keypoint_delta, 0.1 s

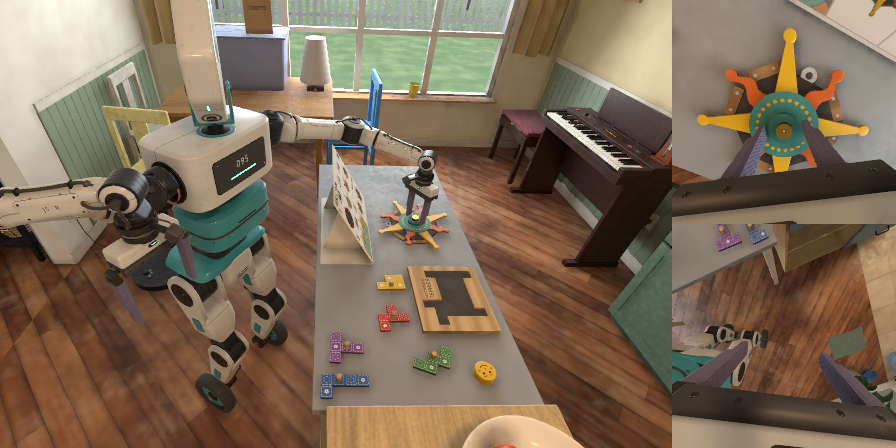R -340 597 497, 0 100 0, -49 0 -87, 128. L 354 872 1152, 0 100 0, -58 0 82, 65. Base. Camera 917, 2 62 78, 100 -3 0

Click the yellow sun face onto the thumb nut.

R500500500 L500500500497500503503500496 B500500500
